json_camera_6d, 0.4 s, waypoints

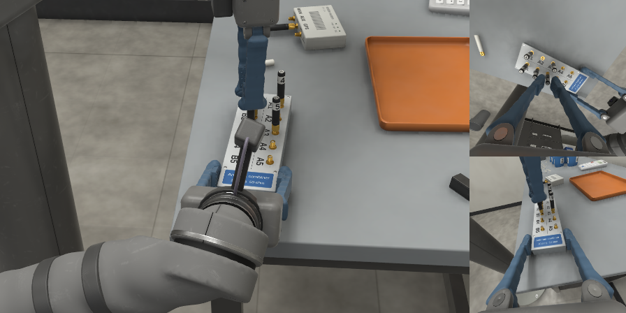R 16 27 887, 14 -24 96, 99 8 -12, 69. L 20 -79 921, 1 78 63, 13 62 -77, 13. Camera 604, -1 -78 -63
{"right": {"position": [0.016, 0.027, 0.887], "rotation": [0.053, -0.968, -0.247, 0.989, 0.085, -0.120], "gripper": 0.069}, "left": {"position": [0.020, -0.079, 0.921], "rotation": [0.991, -0.090, 0.100, 0.134, 0.623, -0.770], "gripper": 0.013}}

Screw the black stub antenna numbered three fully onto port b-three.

{"right": {"position": [0.016, 0.027, 0.887], "rotation": [0.052, -0.968, -0.247, 0.989, 0.083, -0.119], "gripper": 0.059}, "left": {"position": [0.020, -0.079, 0.921], "rotation": [0.379, -0.587, 0.715, 0.925, 0.233, -0.299], "gripper": 0.013}}
